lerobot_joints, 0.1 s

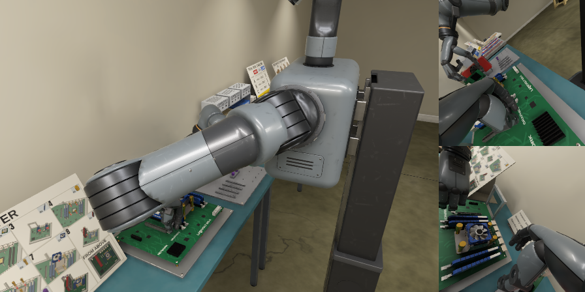R joints 7 40 -33 124 28 -67 15, 491 -128 134, 0 -1 -100, 83 56 0, 66, tips 17 5 124, 27 88 125, 6 88 125, -13 41 66. L joints 53 67 -86 118 90 -33 -43, 412 105 59, 0 0 -100, 5 100 0, 4, tips 16 -37 123, 24 -57 125, 6 -57 124, -13 -41 67. Torso joints 778. Base. Camera -33 741 702, 37 -83 -43, -91 -41 0
{"right_j1.pos": 7.3, "right_j2.pos": 40.3, "right_j3.pos": -33.1, "right_j4.pos": 124.1, "right_j5.pos": 28.2, "right_j6.pos": -67.2, "right_j7.pos": 15.5, "right_grip.pos": 69, "right_thumb_x.pos": 16.6, "right_thumb_y.pos": 5.2, "right_thumb_z.pos": 123.6, "right_index_x.pos": 27.3, "right_index_y.pos": 87.8, "right_index_z.pos": 125.0, "right_middle_x.pos": 5.6, "right_middle_y.pos": 88.2, "right_middle_z.pos": 124.5, "right_ring_x.pos": -13.1, "right_ring_y.pos": 40.6, "right_ring_z.pos": 66.2, "left_j1.pos": 52.6, "left_j2.pos": 66.6, "left_j3.pos": -85.9, "left_j4.pos": 118.4, "left_j5.pos": 89.9, "left_j6.pos": -32.7, "left_j7.pos": -42.7, "left_grip.pos": 4, "left_thumb_x.pos": 16.4, "left_thumb_y.pos": -36.5, "left_thumb_z.pos": 123.2, "left_index_x.pos": 24.4, "left_index_y.pos": -57.0, "left_index_z.pos": 124.5, "left_middle_x.pos": 5.6, "left_middle_y.pos": -57.2, "left_middle_z.pos": 124.4, "left_ring_x.pos": -13.1, "left_ring_y.pos": -40.5, "left_ring_z.pos": 66.7, "t1.pos": 777.9, "forward.pos": 0.0, "left.pos": 0.0, "turn_left.pos": 0.0}

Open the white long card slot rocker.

{"right_j1.pos": 8.7, "right_j2.pos": 48.8, "right_j3.pos": -27.1, "right_j4.pos": 122.4, "right_j5.pos": 48.6, "right_j6.pos": -63.1, "right_j7.pos": -1.6, "right_grip.pos": 69, "right_thumb_x.pos": 16.6, "right_thumb_y.pos": 5.5, "right_thumb_z.pos": 123.6, "right_index_x.pos": 27.5, "right_index_y.pos": 87.6, "right_index_z.pos": 125.0, "right_middle_x.pos": 5.6, "right_middle_y.pos": 88.5, "right_middle_z.pos": 124.5, "right_ring_x.pos": -13.2, "right_ring_y.pos": 40.6, "right_ring_z.pos": 66.3, "left_j1.pos": 52.6, "left_j2.pos": 66.6, "left_j3.pos": -85.9, "left_j4.pos": 118.4, "left_j5.pos": 89.9, "left_j6.pos": -32.6, "left_j7.pos": -42.5, "left_grip.pos": 5, "left_thumb_x.pos": 16.5, "left_thumb_y.pos": -36.3, "left_thumb_z.pos": 123.3, "left_index_x.pos": 24.3, "left_index_y.pos": -57.2, "left_index_z.pos": 124.6, "left_middle_x.pos": 5.6, "left_middle_y.pos": -57.4, "left_middle_z.pos": 124.5, "left_ring_x.pos": -13.2, "left_ring_y.pos": -40.7, "left_ring_z.pos": 66.8, "t1.pos": 777.9, "forward.pos": 0.1, "left.pos": 0.0, "turn_left.pos": 0.0}
